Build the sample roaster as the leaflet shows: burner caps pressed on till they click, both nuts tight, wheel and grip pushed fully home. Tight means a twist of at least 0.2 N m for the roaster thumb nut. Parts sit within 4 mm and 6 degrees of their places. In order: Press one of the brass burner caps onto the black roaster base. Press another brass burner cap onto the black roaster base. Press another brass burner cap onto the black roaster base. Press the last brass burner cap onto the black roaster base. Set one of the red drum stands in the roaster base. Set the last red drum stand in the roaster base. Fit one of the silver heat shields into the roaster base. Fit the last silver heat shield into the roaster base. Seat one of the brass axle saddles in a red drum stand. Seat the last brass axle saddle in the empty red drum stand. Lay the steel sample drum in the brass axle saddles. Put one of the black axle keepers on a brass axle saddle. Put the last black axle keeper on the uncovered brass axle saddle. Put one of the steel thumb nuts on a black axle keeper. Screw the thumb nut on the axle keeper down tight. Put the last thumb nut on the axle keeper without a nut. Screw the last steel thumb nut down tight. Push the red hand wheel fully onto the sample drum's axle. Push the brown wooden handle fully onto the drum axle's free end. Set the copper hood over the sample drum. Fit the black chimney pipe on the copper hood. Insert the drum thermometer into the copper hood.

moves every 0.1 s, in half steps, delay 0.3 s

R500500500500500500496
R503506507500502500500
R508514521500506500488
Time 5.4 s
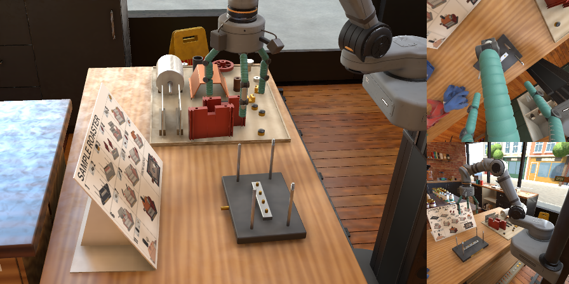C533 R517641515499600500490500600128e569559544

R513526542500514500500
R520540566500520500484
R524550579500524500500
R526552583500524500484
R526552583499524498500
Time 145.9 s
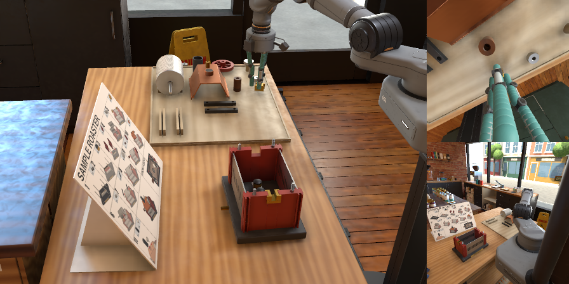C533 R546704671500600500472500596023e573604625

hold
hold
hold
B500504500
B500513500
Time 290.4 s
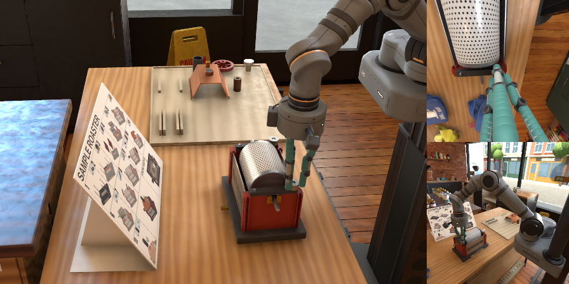C533 R550676486500600500579500561024e592573513

R500502500501610502500
R500502500500610500500
R499502498502610499500
R499502498502610499500
R500502500500600500500
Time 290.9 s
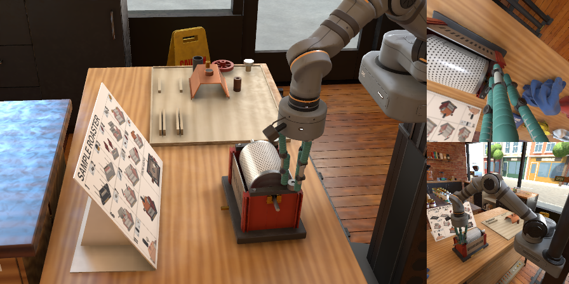C533 R550676486499600500592501461024e594576513

R500502500500562500500e508508503
R500500500500522500500
hold
hold
R499500498500500500510
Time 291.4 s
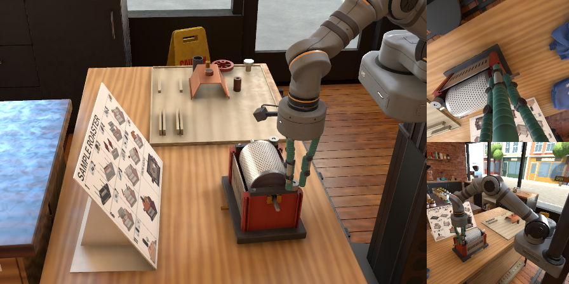C533 R550677486500600500536500407024e595578513

R499500498500500500505
hold
hold
R501498502500474500500
R501494502500430500500
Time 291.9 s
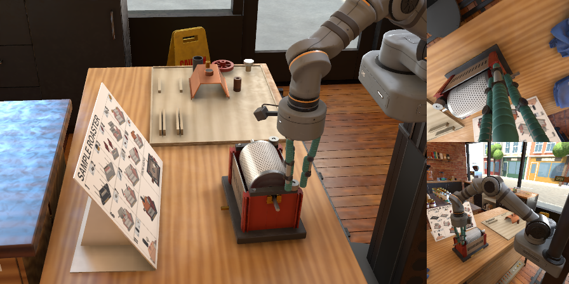C533 R550676486500600500536500407029e595578513

R498492501500398500500
R497494499500390500500
R500498500500390500500
R500498500499390498500
R500498500499390498500e496494502
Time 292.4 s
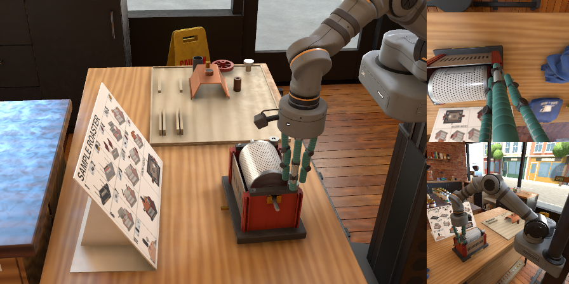C533 R550675486500600501586501449029e594575513

R500500500499390498500
R500500500500388500500
R500500500498390501500
R500500500499390498500
R500500500499390498500
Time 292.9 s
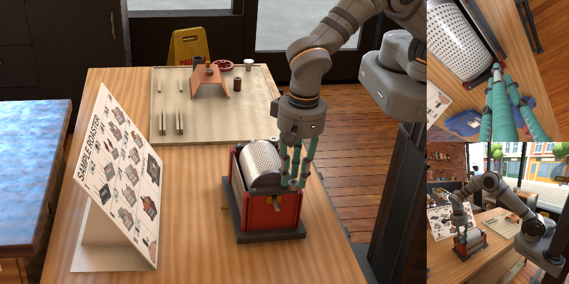C533 R550675486499600501586500551029e593573513

R500504500499390498500e496498500
R500510500499390498500
R502510499500414500500
R500504500500460500500
hold
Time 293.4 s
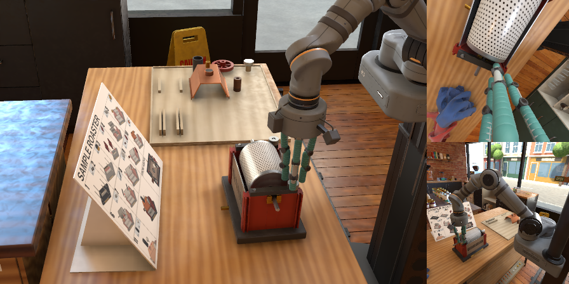C533 R550676486500600501509499600029e592571513

R500500500
hold
R500500500500500500486
hold
hold
hold
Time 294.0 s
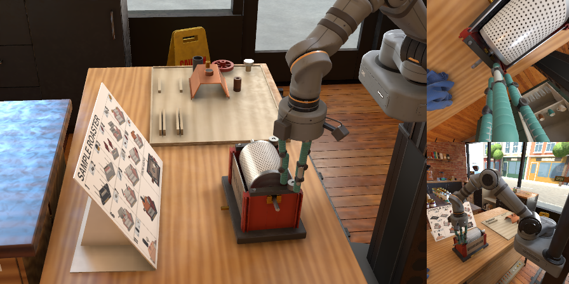C533 R550677486500600501480499598029e591571513

hold
hold
R500500500500526500500
R500500500500570500500
R500500500500600500500
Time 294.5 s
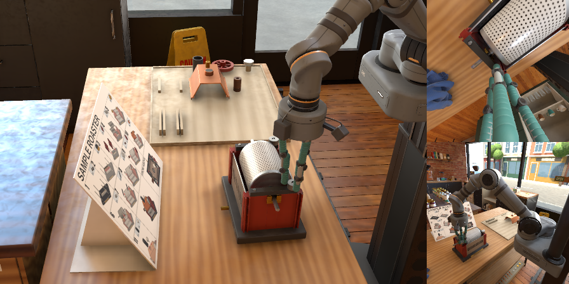C533 R550677486500600501480499598024e591571513

R500500500501610502500
R500500500501592502500
R500500500500562500500
R500500500500544500500e506512499
R500500500500538500500
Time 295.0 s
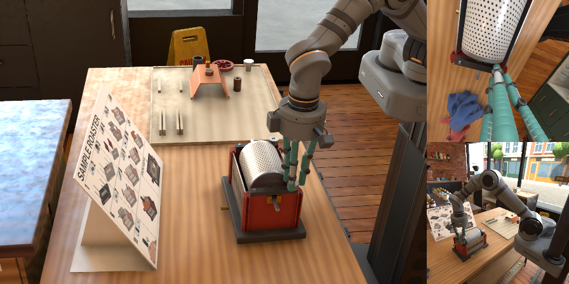C533 R550677486500600500553500585024e592572513

R500500500500536500500
R500500500500536500500
R500500500501536502500
R500500500501534502500
R500500500500536500500
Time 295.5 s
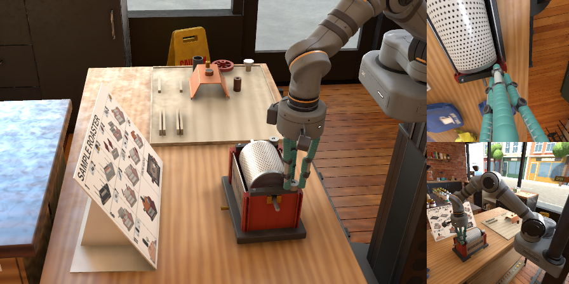C533 R550677486500600500583500556024e593574513

R500500500500536500500
R500500500500536500500
R500500500500538500500
R500500500500532500500
R500500500500522500500
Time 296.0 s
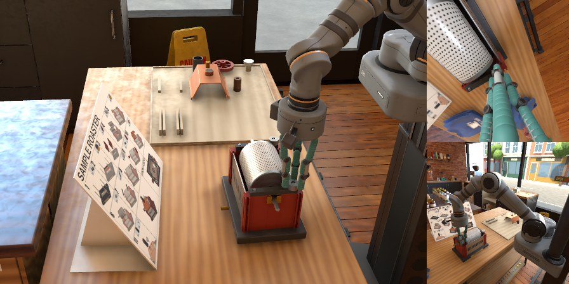C533 R550677486500600500597500526024e593574513

R499500498500516500500
R500500500500496500500
hold
hold
hold
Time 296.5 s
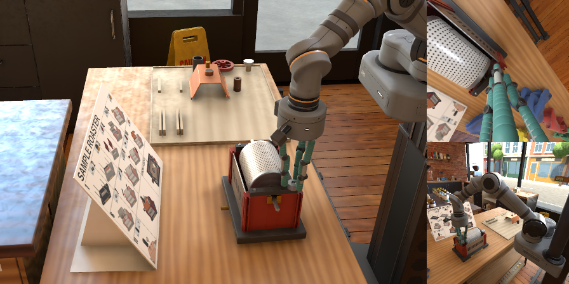C533 R550677486500600500600500505024e593574513

hold
R500500500500500500510
R500500500500500500507
hold
hold
R500498500
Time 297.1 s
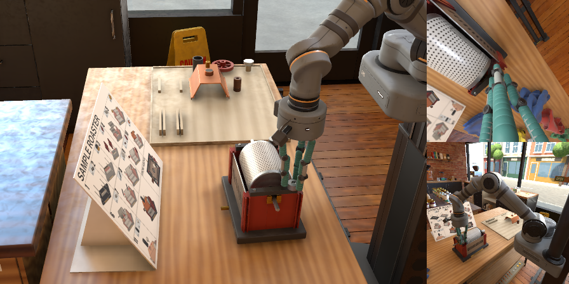C533 R550677486500600500600500509028e593574513

R500492500
R500482500
R500468500
R500460500
R500460500
